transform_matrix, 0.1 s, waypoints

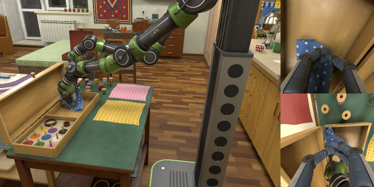R 733 -113 933, 24 6 -97, -97 2 -24, 0, tips 0 9 139, 12 15 144, -12 17 145. L 720 7 789, 0 -3 -100, 97 24 -1, 0, tips 0 4 145, 12 -5 146, -12 -5 146. Base. Camera 178 1027 1371, 11 -90 -42, -99 -13 1
right matrix: -0.004 -0.971 0.241 0.733 -0.998 0.020 0.065 -0.113 -0.068 -0.240 -0.968 0.933; gripper: 0.000; thumb: 0.000 0.009 0.139; index: 0.012 0.015 0.144; middle: -0.012 0.017 0.145
left matrix: -0.236 0.972 0.000 0.720 0.971 0.236 -0.033 0.007 -0.032 -0.008 -0.999 0.789; gripper: 0.000; thumb: 0.000 0.004 0.145; index: 0.012 -0.005 0.146; middle: -0.012 -0.005 0.146
base: 0.000 0.000 0.000

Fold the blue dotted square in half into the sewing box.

right matrix: -0.002 -0.968 0.250 0.734 -0.998 0.017 0.059 -0.112 -0.061 -0.249 -0.967 0.933; thumb: 0.000 0.026 0.127; index: 0.012 -0.002 0.137; middle: -0.012 -0.003 0.137
left matrix: -0.231 0.973 0.008 0.720 0.972 0.232 -0.032 0.007 -0.033 0.000 -0.999 0.797; thumb: 0.000 0.002 0.142; index: 0.012 -0.004 0.144; middle: -0.012 -0.004 0.144
base: 0.000 0.001 0.000
